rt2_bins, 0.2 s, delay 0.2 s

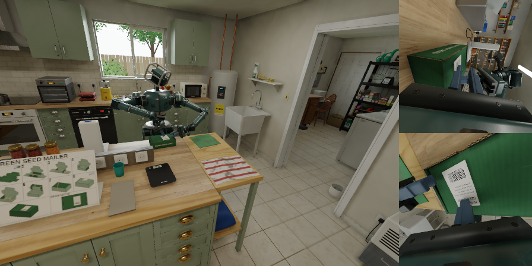R 401 -11 85, 0 42 -91, 0 -91 -42, 0. L 461 53 105, 10 -97 -22, -13 -24 96, 16. Base. Camera 1822 -244 770, -84 35 -42, 36 93 6

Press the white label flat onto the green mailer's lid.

0 128 128 128 128 128 128 255 129 126 123 140 139 130 218 128 128 128
